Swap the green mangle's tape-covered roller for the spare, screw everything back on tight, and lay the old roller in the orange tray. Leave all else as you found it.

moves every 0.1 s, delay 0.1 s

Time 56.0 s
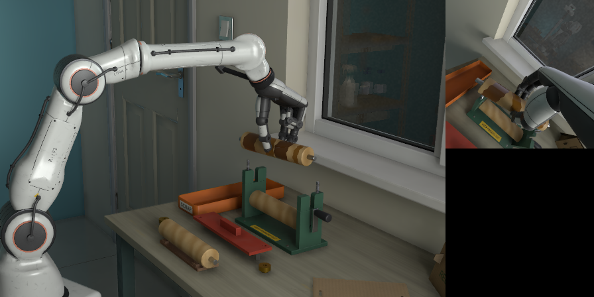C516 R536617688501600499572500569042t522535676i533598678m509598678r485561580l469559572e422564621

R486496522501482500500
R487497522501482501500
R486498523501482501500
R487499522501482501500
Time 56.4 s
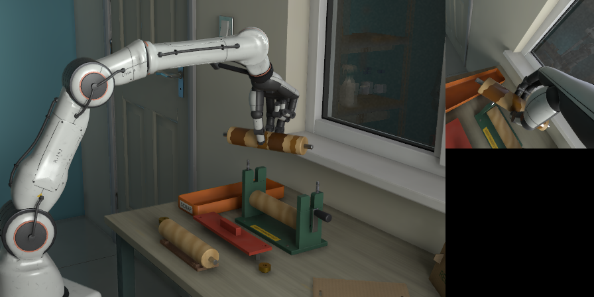C516 R531615699501600500550500587042t522535676i533598678m509598678r485561580l469559572e426567624

R486501522501482500500
R487505522501482500500
R486510523500482501500
R487514522500483501500
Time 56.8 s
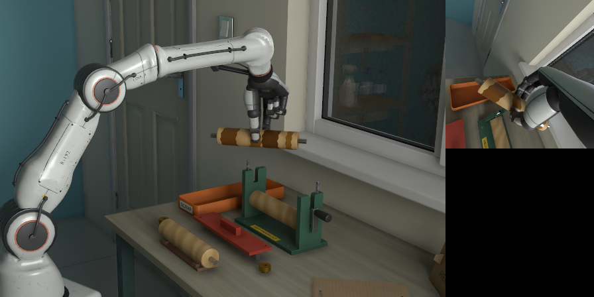C516 R526617709501600500524500597042t522535676i533598678m509598678r485561580l469559572e431571629

R487520522501482501500
R487522522501482501500
R487524522500483501500
R486524522500483500500
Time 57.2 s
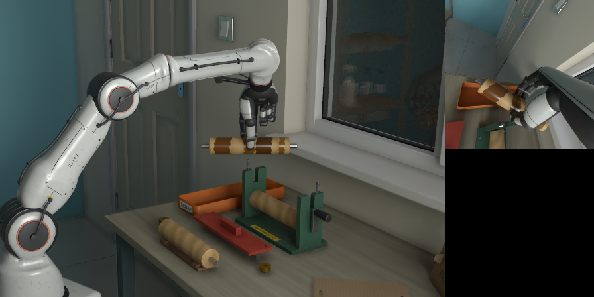C516 R520626719501600500496500600042t522535676i533598678m509598678r485561580l469559572e438577635

R486525522501482500500
R487524522501482501500
R487524522500483501500
R486525522500483501500
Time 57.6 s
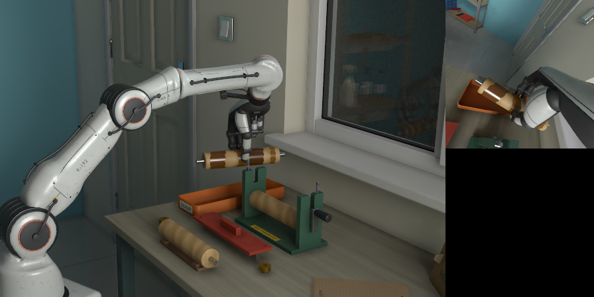C516 R515638730501600500469500595042t522535676i533598678m509598678r485561580l469559572e444586643

R487523520500484500500
R490521515500487500500
R493518509501492501500
R497516504500497501500
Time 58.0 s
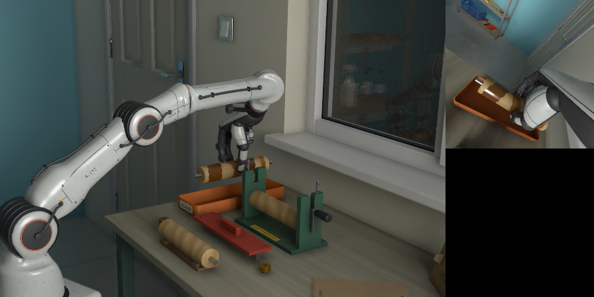C516 R510649739501600500447500585042t522535676i533598678m509598678r485561580l469559572e449598652

R499507500500499500500
hold
hold
R499497499
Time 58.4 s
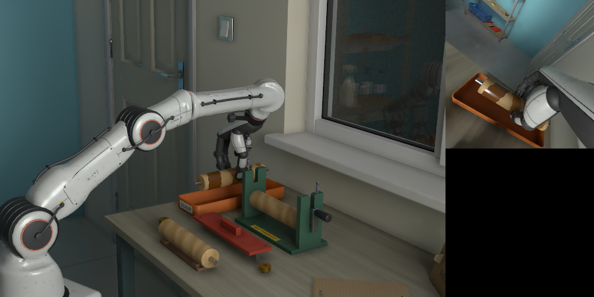C516 R509655740500600500444500583042t522535676i533598678m509598678r485561580l469559572e450600653

R499499499
R500504500
R500509500
R500513500
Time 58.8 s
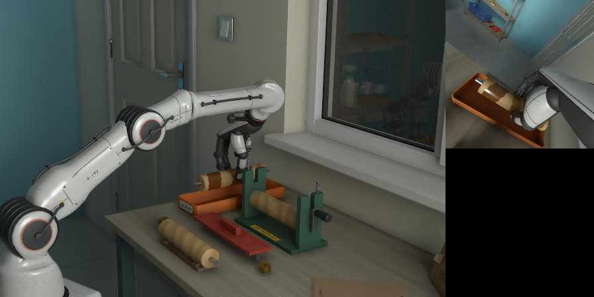C516 R510657740500600500444500583042t522535676i533598678m509598678r485561580l469559572e450600653

R500514499
R499514499
R499512499t502536489
R499510499
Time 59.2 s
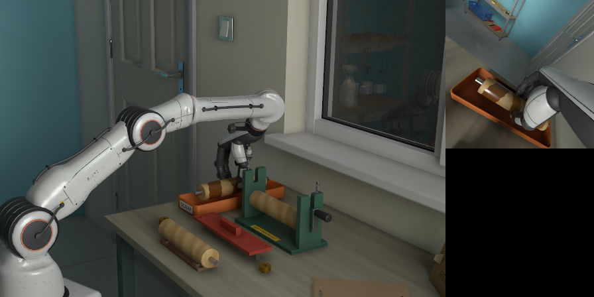C516 R510663740500600500445500583042t522535676i533598678m509598678r485561580l469559572e450600653

R499508499
R499506499
R499504499
R499501499
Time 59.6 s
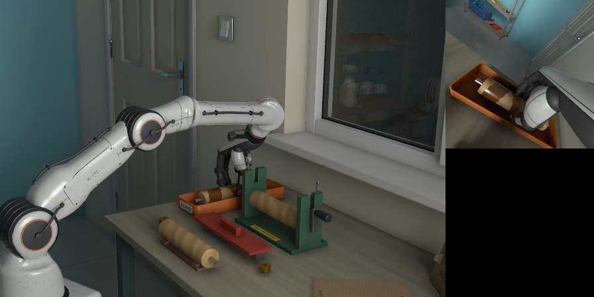C516 R510669740500600500444500583042t521535676i533598678m509598678r485561580l469559572e450600653

hold
hold
R500501499t501519496i499491498m500491497
R500500499t499500500i500499500m500499500
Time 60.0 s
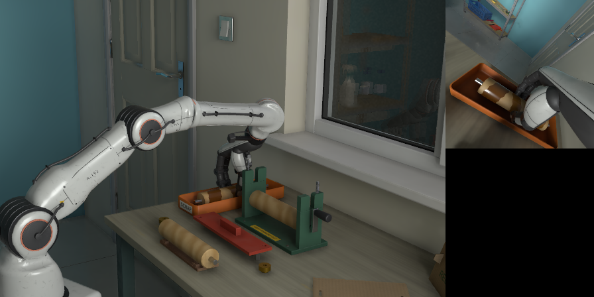C516 R510669740500600501444499583042t521535676i533598678m509598678r485561580l469559572e450600653

R499497499t500499500i500501500m500501500
R499494499t500499500i500502500m500502500
R499486500i500503500m500502500
R499479499t500498500i500503500m500503500
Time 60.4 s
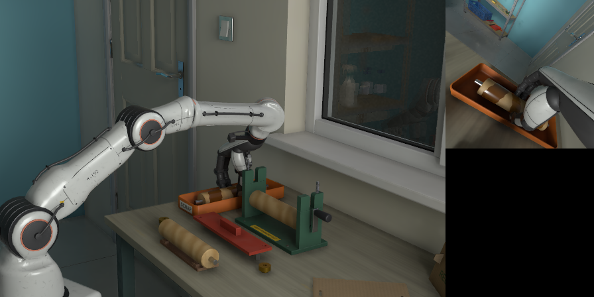C516 R510668740500600501445499583046t521532677i534599678m509600678r485561580l469559572e450600653

R498474498500501500500t500495500i500504500m500504500r500498505l500499502
R498473495500503500500t500496500m500504500l501497508
R496478486499507500500m500502500r501496506l501498505
R493485477499511499500r500499507l502497505
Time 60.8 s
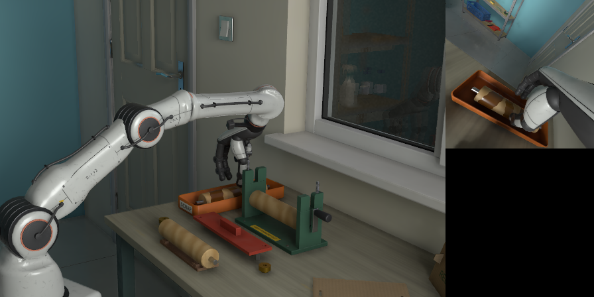C516 R509658739500600500446500584054t521529677i534604678m509604678r485559584l469557576e449597652

R491488471499514499500r500499506l501498504
R489487467498516499500r500501505
R489488466498516499500r500500503l500500502
R489488465498517500500r500500502l500501502
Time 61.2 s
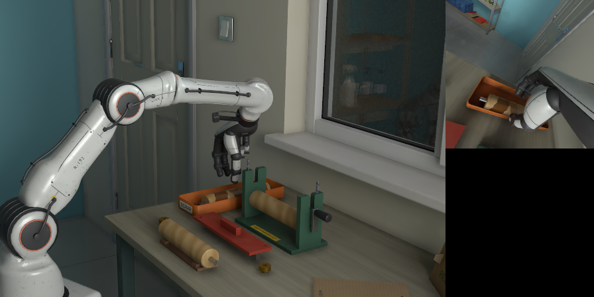C516 R506652727501600498465502594055t521528677i534604678m509605678r486557591l470554582e437579641

R489488464498517500500
R489488465498517500500r500500501l501501502
R489488464497517500500
R489488465497517500500
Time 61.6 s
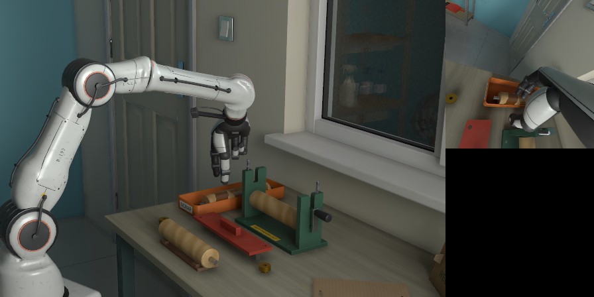C516 R501648712501600496491504599055t521528677i534604678m509605678r486557593l470555584e423566628

R490490466497517500500
R490492465497517500500
R489497465497517500500
R489501465497517500500
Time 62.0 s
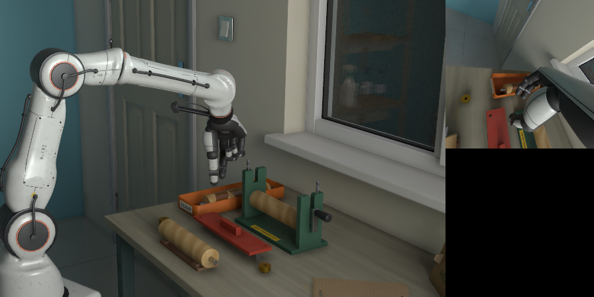C516 R496644694499600493521507597055t521528677i534604678m509605678r486557594l470556585e404559615

R490506465497516501500
R490509465497516501500
R490511465497517501500
R489511465497517501500
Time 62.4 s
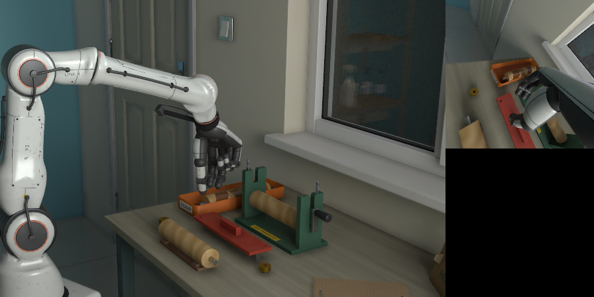C516 R491647679495599491546510588055t521528677i534604678m509605678r486557594l470556585e391557608

R490511465497517501500
R490512465497517501500
R491512465498517501500
R491512465498517501500
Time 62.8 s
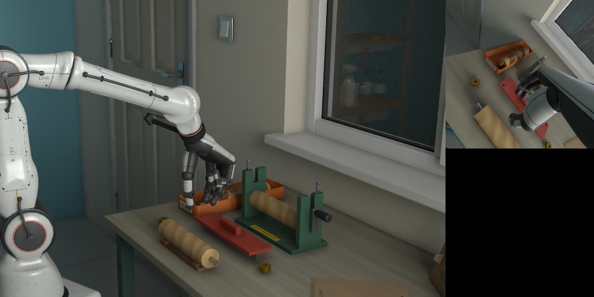C516 R486652666491599490565513575055t521528677i534604678m509605678r486557594l470556585e383558604

R491510467497515501500
R492509472497513502500
R495507478498510501500
R497505485498507501500
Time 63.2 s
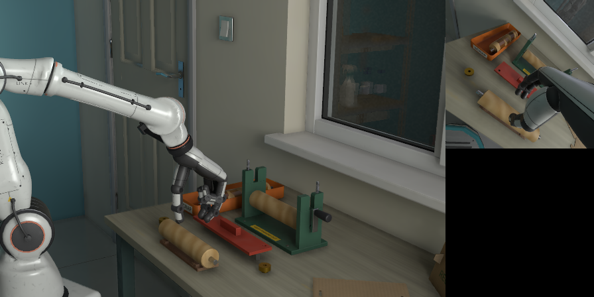C516 R482656651487599492581515557055t521528677i534604678m509605678r486557594l470556585e373559602

R498502492498504501500
hold
hold
hold
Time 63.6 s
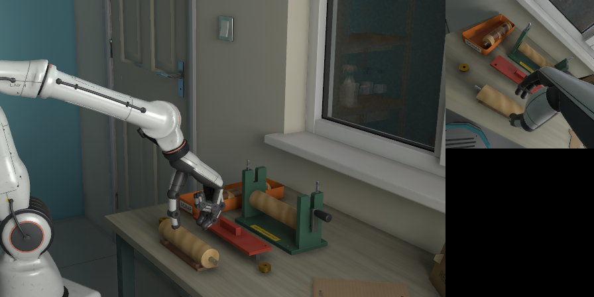C516 R481658647486599492585517550055t521528677i534604678m509605678r486557594l470556585e371559601

hold
hold
R501500500
hold
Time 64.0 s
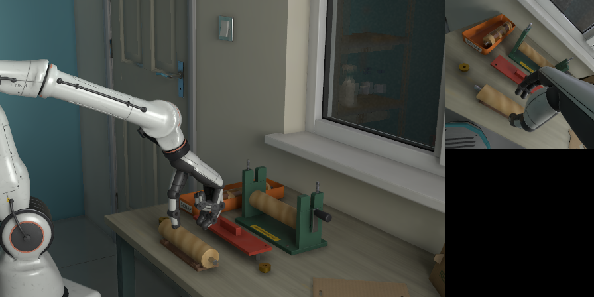C516 R481658647486599491584517551055t521528677i534604678m509605678r486557594l470556585e371559601

hold
R499505500i500501500m500501500
R498511499t500499500i500502500m500502500
R498515498
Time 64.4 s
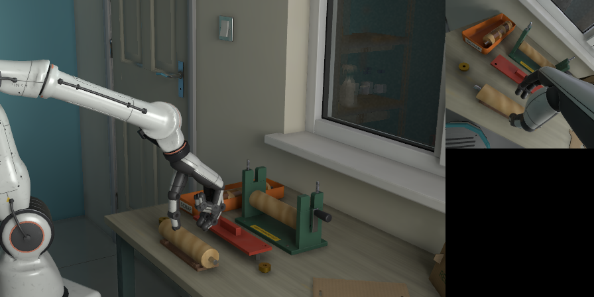C516 R481660647485599491584517551056t521528677i534605678m509605678r486557594l470556585e371559601

R498515498
R498514498
R498514498
R499513498
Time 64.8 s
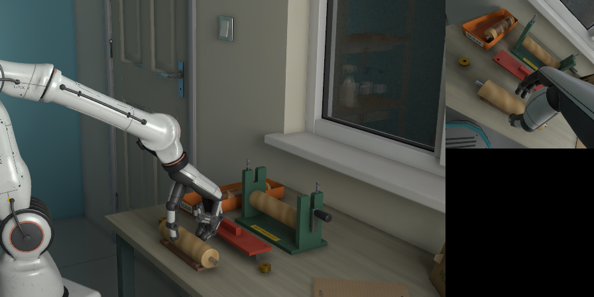C516 R480666646485599491584517551058t521527677i534606678m509606678r486557594l470556585e373559602

R498511499
R498506499
hold
R500500500
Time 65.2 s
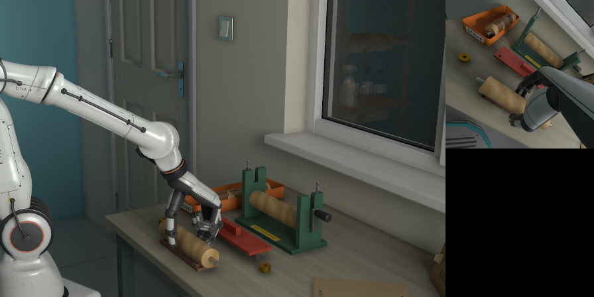C516 R479670646485599491584517551058t521527677i534606678m509606678r486557594l470556585e374559602

R500500500500499500500
hold
hold
Rt501504500i500498500m500497500
Rt501506500i500496500m500495500
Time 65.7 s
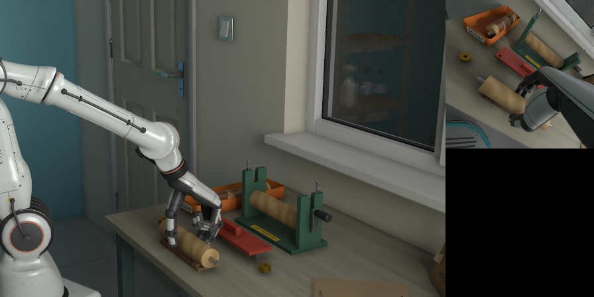C516 R479670646486599491584517552056t521528677i534606678m509606678r486557594l470556585e374559603

Ri500496500m500495500
Rt500504500i500496500m500495500
Rt500499500i500496500m500495500
Ri500500501m500500499
Rt501514497i499495499m500494498r500500498l500500498
Rt502528493i499488497m500487495r500500496l500500496
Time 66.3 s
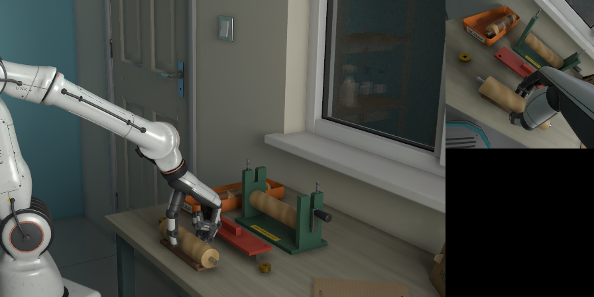C516 R479670646486599491584517552048t522531677i534601678m509601678r486557594l470556585e374559603

Rt503537489i498482495m499481494r500500496l501500496
Rr500500496l501501496
R500498500t503536489i498482495m499481493r500500496l501501496
R500490500r500501496
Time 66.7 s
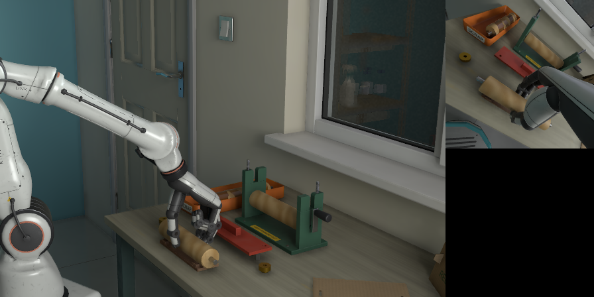C516 R479670646486599491584517552044t521535676i533600678m509600678r486557588l470556579e374559603

R501481501r500501496l500501497
R506471503r500501496l500501497
R513466507501500499500
R524466513501500498500r499501497l500501497
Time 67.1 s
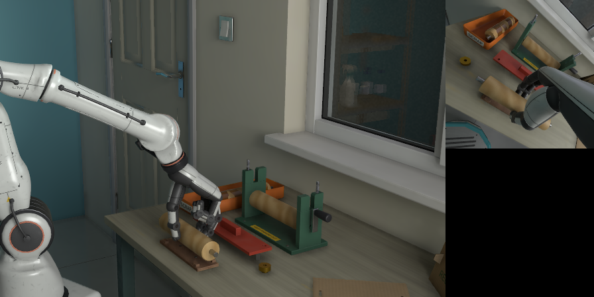C516 R481662647486599491584517551044t522535676i533600678m509600678r486558583l470558575e372559602

R533468519502500498500
R537470522502500498500r499502498l500501498
R536471522502500497500
R537470522502500497500
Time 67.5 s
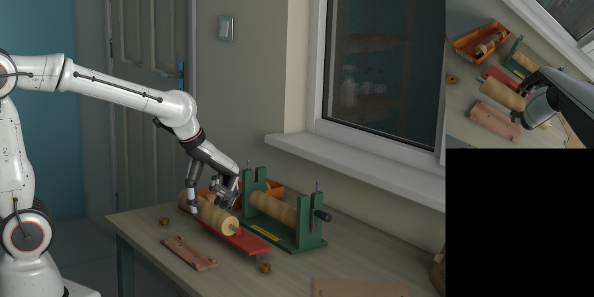C516 R493650654488599493584514552044t522535676i533600678m509600678r486559581l469559573e381558604

R536470521502500497500r500502499
R536469521502500496500
R536469521502500496500
R536470521503500496500
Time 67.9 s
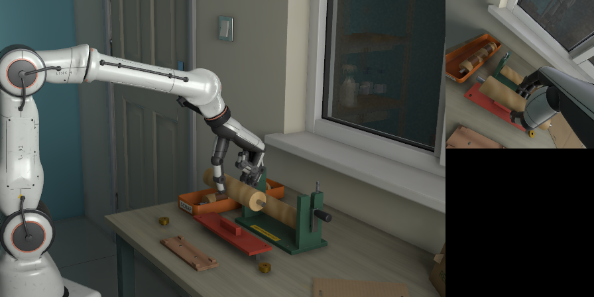C516 R510638664492600495585509552044t522535676i533600678m509600678r486561580l469559572e394557609

R538470522503501496500
R538472522502501496500
R537478522502500496500
R536491522503500496500
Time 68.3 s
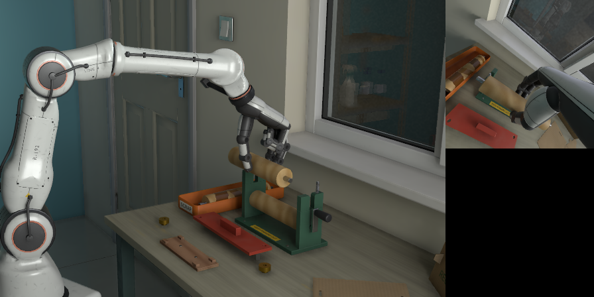C516 R529625674497600497585504552044t521535676i533600678m509600678r486561580l469559572e412561616

R531504518503500497500
R518512510
R505513503501500498500
R499507499
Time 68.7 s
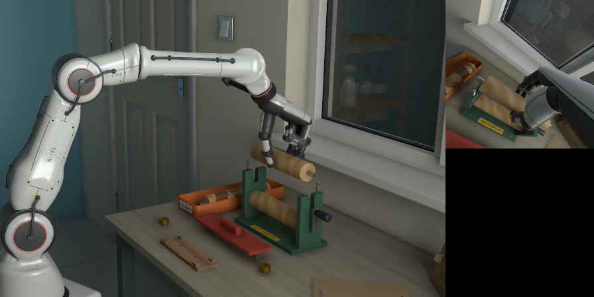C516 R541628681499600500585501552044t522535676i533600678m509600678r486561580l469559572e420564620

hold
R499497499
hold
hold
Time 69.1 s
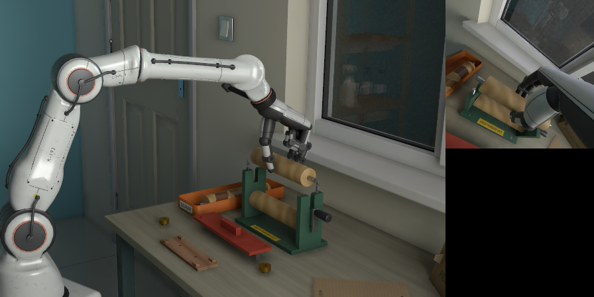C516 R541630681500600500585500552044t522535676i533600678m509600678r486561580l469559572e420563620

hold
R498496499
hold
R498496499
hold
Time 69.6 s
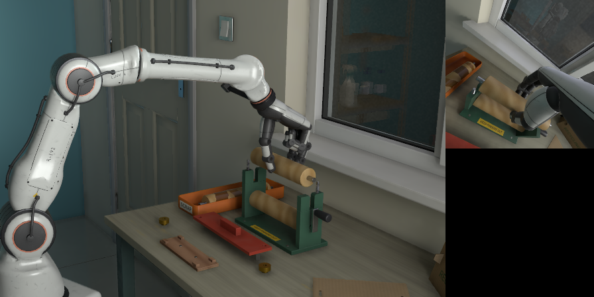C516 R540630681500600500585500552044t522535676i533600678m509600678r486561580l469559572e419563620

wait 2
R499501499
R499506498
R499510498
R499511498
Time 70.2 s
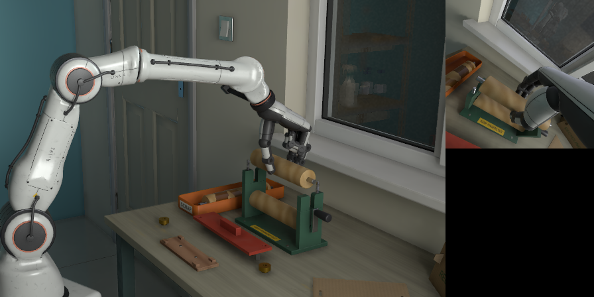C516 R540633680500600500585500552044t522535676i533600678m509600678r486561580l469559572e419563620

R499512499
R499513499
R498514500
R499514499
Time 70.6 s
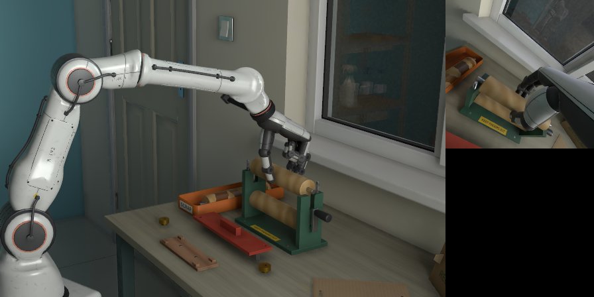C516 R540639680500600500585500552044t522535676i533600678m509600678r486561580l469559572e420563620

R499514500
R499513499
R498510499
R499506499
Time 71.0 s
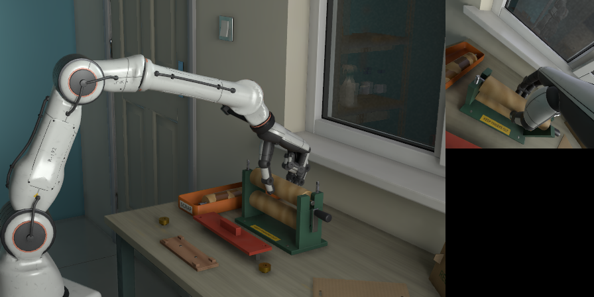C516 R540647680500600500585500552044t521535676i533600678m509600678r486561580l469559572e421564620

R499501500
R499498500
hold
Ri498483496
R499500499t502528492i499487497m499486495
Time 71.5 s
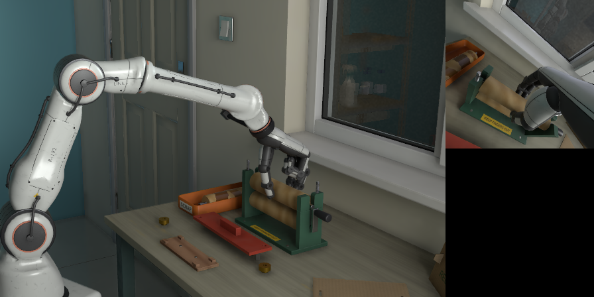C516 R540648680500600500585500552044t521535676i533600678m509600677r486561580l469559572e421564620

Rt500509498i500496499m500495499
Rt500499500i500501500m500501500
Rt500499500i500501500m500501500
Rt500499500i500502500m500502500
Rt500498500i500502500m500502500
Rt500494500i500505500m500505500r500499502l500499502
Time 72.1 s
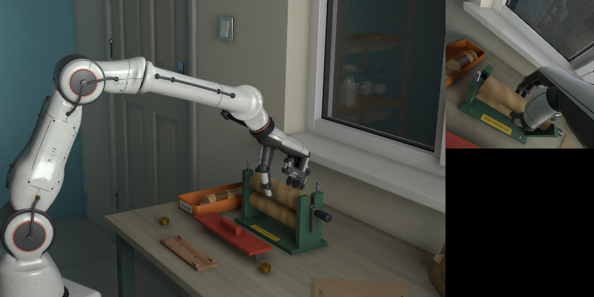C516 R540648680500600500585500552048t521532676i534602678m509602678r486561580l469559572e421564620

R499499500t500494500r500500505
Rt500496500i500502500m500502500r500497508l501497507
Rt500499500r500499504l501498505
R499497500r500496506
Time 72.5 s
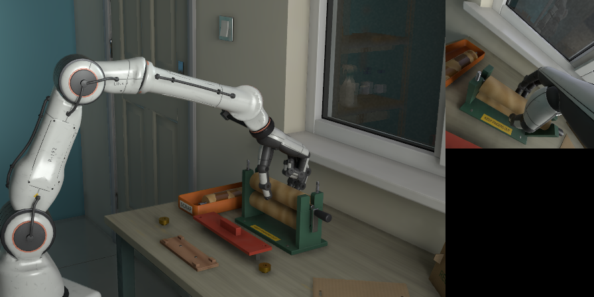C516 R540649680500600500585500552059t521527676i534606678m509606678r486560585l469557576e421564620

R499489500r500498505l500500502
R499480499l501500502
R499474499r500500503l501500502
R496472498r500501502l501500502
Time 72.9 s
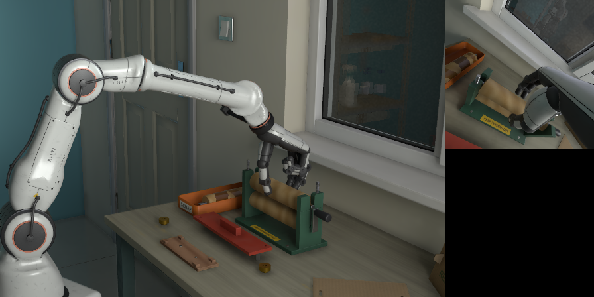C516 R540644680500600500585500552059t521526676i534606678m509606678r486557592l469556580e420564620

R482475492l500500503
R467483484r500500501
R458498480l500500502
R456514480500500500500
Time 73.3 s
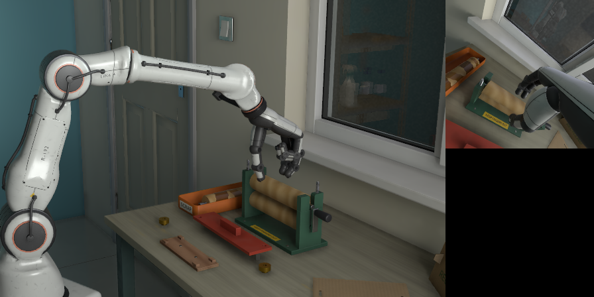C516 R531634676501600500585499552058t521526676i534606678m509606678r486557594l469556584e407559614

R459529482
R466537484
R470541486
R474539489500501501500
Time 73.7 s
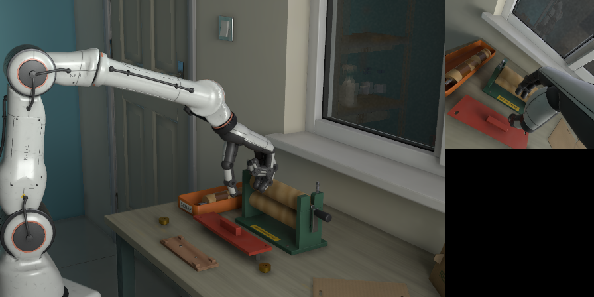C516 R515645669502600501585498552058t521526676i534606678m509606678r486557594l469556584e396558610

R481529492
R487520494
R494509497
R498502499
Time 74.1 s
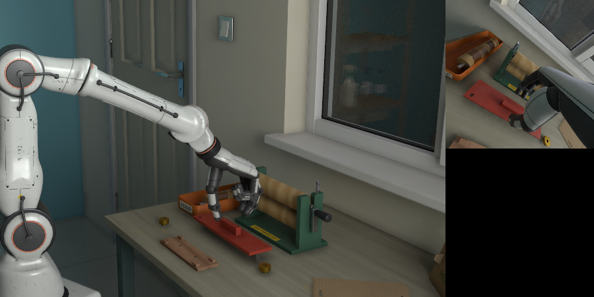C516 R506660666501600501586499551058t521526676i534606678m509606678r486557594l469556584e391557608

hold
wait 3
R500500500
R500501500
hold
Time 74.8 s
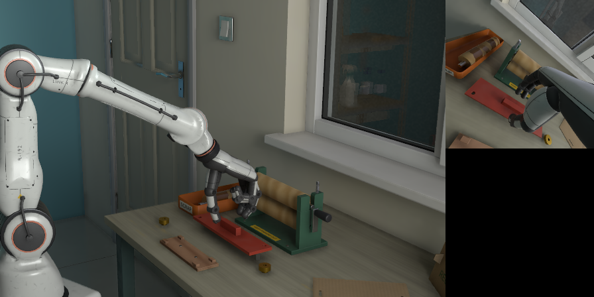C516 R506660666501600501586499551058t521526676i534606678m509606678r486557594l469556584e391557608

hold
hold
R500502500t500505500i500496500m500495500
R500505500
R500507500i500496500m500495500
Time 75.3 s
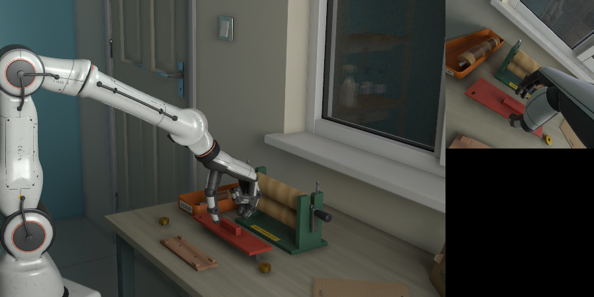C516 R506660666501600501586499551056t521528676i534605678m509605678r486557594l469556584e392557608

R500506499499500500500t500504500i500496500m500495500
R500505499i500496500m500495500
R500505500t500504500i500496500m500495500
R500505500t500504500i500496500m500495500
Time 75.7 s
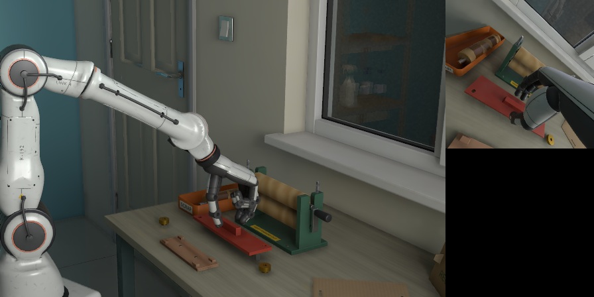C516 R506663666500600500586500551044t521533676i534599678m509597678r486557594l469556584e393557609

R500504500t500504500i500496500m500495500
R500503500t500504500i500496500m500495500
R499503500t500504500i500496500m500495500
R499503499t500504500i500496500m500495500
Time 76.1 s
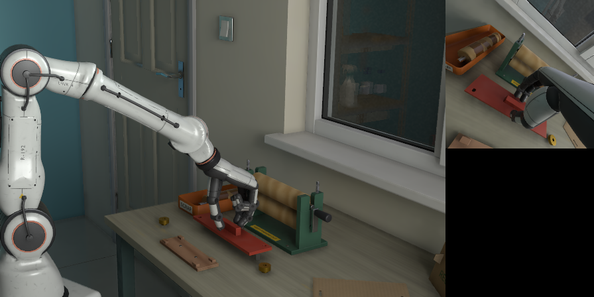C516 R507665666500600500586500551034t522538677i534594678m509591678r486557594l469556584e394557609

R500502499t500504500i500496500m500495500
R500501500t500504500i500496500m500495500
Rt500504500i500496500m500495500
Rt500504500i500496500m500495500
